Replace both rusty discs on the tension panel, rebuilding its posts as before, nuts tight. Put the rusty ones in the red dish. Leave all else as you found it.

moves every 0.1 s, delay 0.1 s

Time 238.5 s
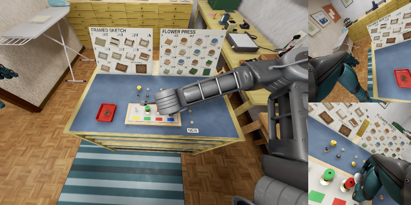C558 R514622318501600500519500598020t517522607i517569608m506544567r490541560e599553301 L401559294500600500540499409096t515512623i521394624m504394625r487393622e382561202 E476558

R450501499500490500500
R450503499500490501500
R452504499500490501500
R458506499500489501500
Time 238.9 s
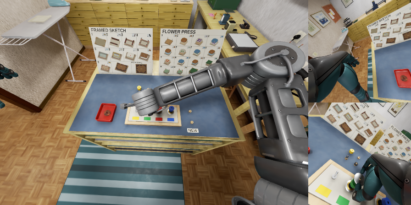C558 R493623318501600500504500600020t517522607i517569608m506544567r490541560e581552305 L401559294500600500540499409096t515512623i521394624m504394625r487393622e382561202 E476558

R464507500500489500500
R476509500500490500500i501496498
R486510500500491501500
R495507500500494501500
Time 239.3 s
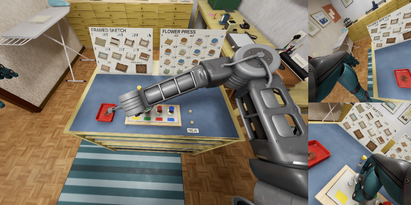C558 R480626318501600500488500599020t517521607i517569608m506544567r490541560e570554307 L401559294500600500540499409096t515512623i521394624m504394625r487393622e382561202 E476558

hold
R500500500
R500500500
hold
R500501500501499500500
R500503500
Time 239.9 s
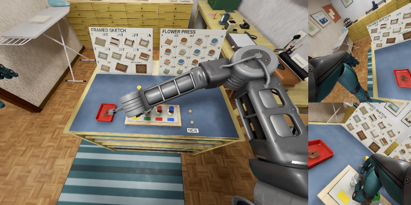C558 R479627318500600500486500599020t517521607i517569608m506544567r490541560e570555307 L401559294501600500540499409096t515512623i521394624m504394625r487393622e382561202 E476558

R500505500500500500500
R500506500
R500510500
R500515500
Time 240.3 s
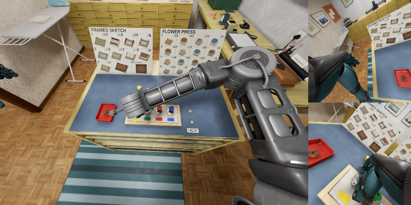C558 R479629318501600500486500599020t517521607i517569608m506544567r490541560e570556307 L401559294501600500540499409096t515512623i521394624m504394625r487393622e382561202 E476558

R500518500
R500517500
R500513500
R500509500
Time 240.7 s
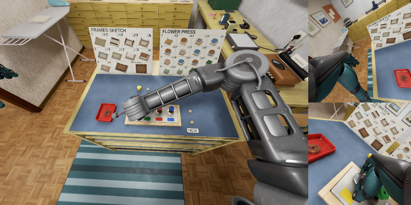C558 R479636318501600500486500599020t517521607i517569608m506544567r490541560e568559307 L401559294501600500540499409096t515512623i521394624m504394625r487393622e382561202 E476558

hold
hold
hold
Rt500501500i500498499
R500499500t499500500i500499500
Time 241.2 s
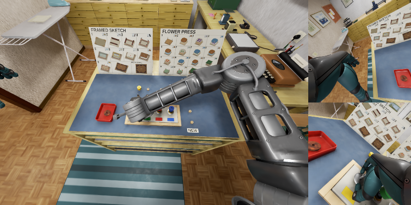C558 R479638318500600500486500599020t517521607i517569608m506544567r490541560e568560308 L401559294501600500540499409096t515512623i521394624m504394625r487393622e382561202 E476558

R500498500t500498500i500502500
R500497500
R499492500t500499500
R499486500t500501500
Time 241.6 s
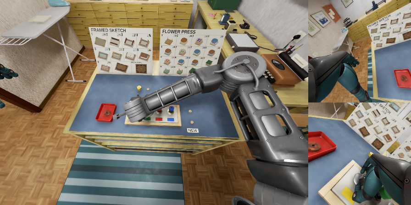C558 R479637318500600500486500599022t516520607i517571608m506544567r490541560e568560308 L401559294501600500540499409096t515512623i521394624m504394625r487393622e382561202 E476558

R500483500t500501500
R500483500i500502500m500500502r500500501
R500483500m500500504r500499503
R501484501m500500505r500499504
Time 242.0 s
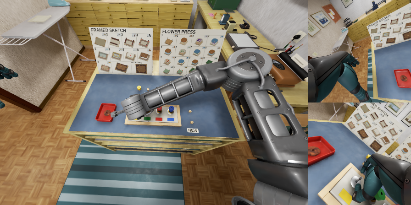C558 R479630318500600500486500599022t517521607i517572608m506544568r490541561e569556307 L401559294501600500540499409096t515512623i521394624m504394625r487393622e382561202 E476558

R503488503m500500504r500499504
R507492505m500500503
R514496511
R523499517
